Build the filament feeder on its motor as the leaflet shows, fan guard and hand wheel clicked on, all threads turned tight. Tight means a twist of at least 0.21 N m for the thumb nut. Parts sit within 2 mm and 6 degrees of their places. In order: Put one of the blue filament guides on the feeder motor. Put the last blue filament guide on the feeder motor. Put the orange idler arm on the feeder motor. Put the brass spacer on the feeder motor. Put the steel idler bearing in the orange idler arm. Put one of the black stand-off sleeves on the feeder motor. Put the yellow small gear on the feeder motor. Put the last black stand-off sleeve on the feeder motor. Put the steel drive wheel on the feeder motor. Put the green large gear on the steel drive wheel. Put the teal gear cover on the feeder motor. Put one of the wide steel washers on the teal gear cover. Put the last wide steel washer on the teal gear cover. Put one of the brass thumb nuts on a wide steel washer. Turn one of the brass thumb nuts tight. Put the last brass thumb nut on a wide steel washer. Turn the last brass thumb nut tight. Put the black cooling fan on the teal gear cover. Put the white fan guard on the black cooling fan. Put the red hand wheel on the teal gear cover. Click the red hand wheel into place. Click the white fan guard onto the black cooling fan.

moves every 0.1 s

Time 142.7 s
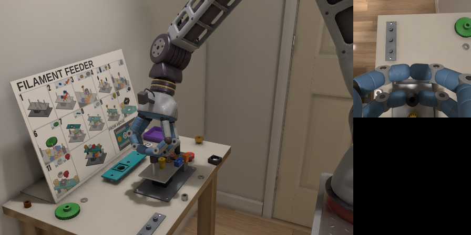C521 R484594429478587455410500544000t518492631i518505631m482513630r482486630e562474430

R500525501
R500522501
R500516501
R500508500
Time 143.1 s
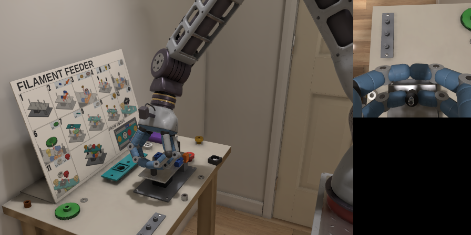C521 R485602429478587455410500544000t518492630i518505631m482513630r482486631e557477433

R500503500
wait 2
Rt500500499i500500499m500497499r500504499
Rt500495500i500506500m500501500r500500499
Rt500490500i500513500m500505500r500496500
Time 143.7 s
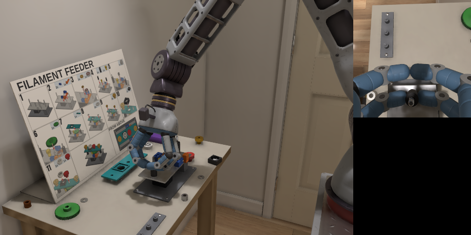C521 R485602429478587455410500545002t518489630i518507630m482514631r482485631e556478433

Rt500489500i500515500m500506500r500495500
Rt500493500i500511500
Ri500505500
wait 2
Rt500501500i500499500
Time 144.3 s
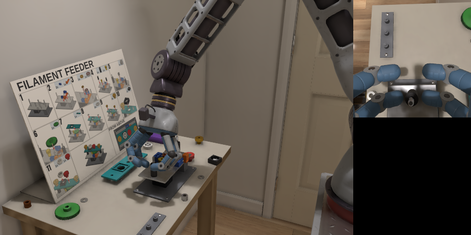C521 R485602429478587455410500544023t518480630i518519630m482519631r482481631e556478433

hold
hold
R500487500500499500500t500499500i500502500m500502500r500498500
R502475499501497500500t500498500
R508470496503488499500
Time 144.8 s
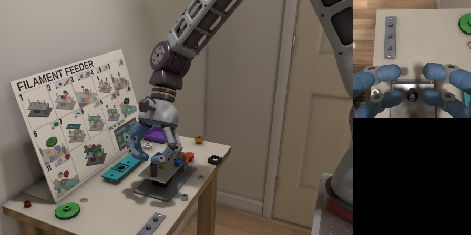C521 R485596429479587456409500542025t518479630i518520630m482521631r482479631e559476431

R515477494505478498500
R520488493507470498500
R522500492508467499500
R523509493509466500500
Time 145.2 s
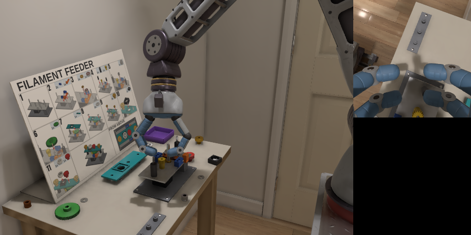C521 R494592426499592461400499501026t518479630i518521630m482521631r482479631e562474428

R524512493509466500500
R524514494509466501500
R523517494508466503500
R523523495507466504500
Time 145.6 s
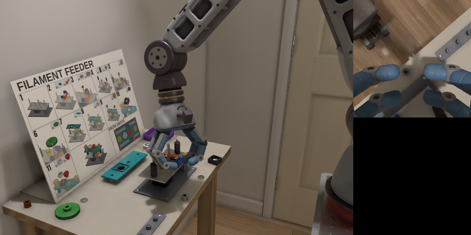C521 R504599424512596475411499454026t518479630i518521630m482521631r482479631e562473423

R521529496507469504500
R515530498505478503500
R508527499503488502500
R503517500
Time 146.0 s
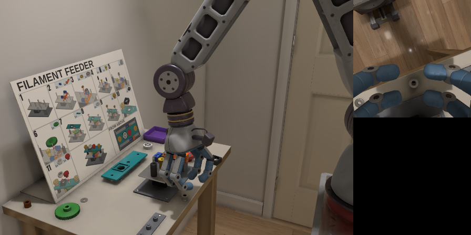C521 R509609424514598484427500432026t518479630i518521630m482521631r482479631e558475421

hold
hold
hold
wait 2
R499512499
